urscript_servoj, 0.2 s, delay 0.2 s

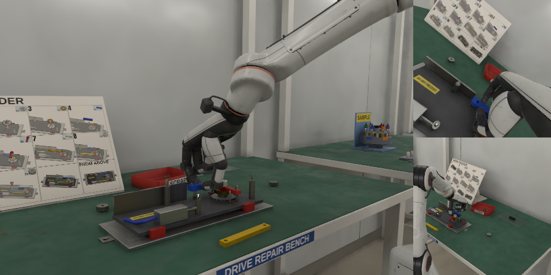R joints -56 14 109 -50 37 55, 448 478 44, 0 0 -100, 93 36 0, 3, tips 26 49 154, 26 83 156, 9 64 89, -15 61 79, -31 59 72. Torso joints 367. Camera -282 726 259, 94 -33 -12, -33 -94 0
servoj([-0.9839, 0.2369, 1.8984, -0.8726, 0.6535, 0.9686])
rq_move(249)
set_thumb([0.026, 0.049, 0.154])
set_index([0.026, 0.083, 0.156])
set_middle([0.009, 0.064, 0.089])
set_ring([-0.015, 0.061, 0.079])
set_little([-0.031, 0.059, 0.072])
set_torso([0.367])

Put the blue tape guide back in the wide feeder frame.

servoj([-0.9786, 0.2410, 1.8958, -0.8681, 0.6506, 0.9634])
rq_move(255)
set_thumb([0.028, 0.064, 0.147])
set_index([0.028, 0.068, 0.148])
set_ring([-0.015, 0.062, 0.079])
set_little([-0.030, 0.059, 0.073])
